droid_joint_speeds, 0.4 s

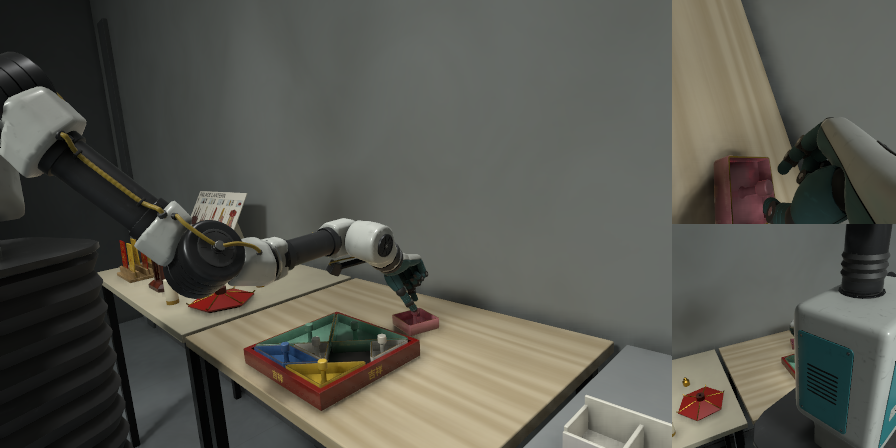R joints 25 32 63 36 -39 -37, 578 -526 61, 25 -32 -91, 95 25 17, 15, tips 15 25 124, 15 67 126, 6 43 74, -10 40 66, -21 39 59. Torso joints 377. Base. Camera -310 -849 408, 86 48 -17, 47 -88 -9

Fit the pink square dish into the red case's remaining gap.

[0.03, -0.03, -0.12, 0.04, 0.08, -0.09, 0.95, 0.000, 0.014, 0.000, 0.003, -0.023, 0.001, 0.000, 0.000, 0.000, 0.000, 0.000, 0.000, 0.000, 0.000, 0.000, 0.000, 0.000, 0.000, 0.000]
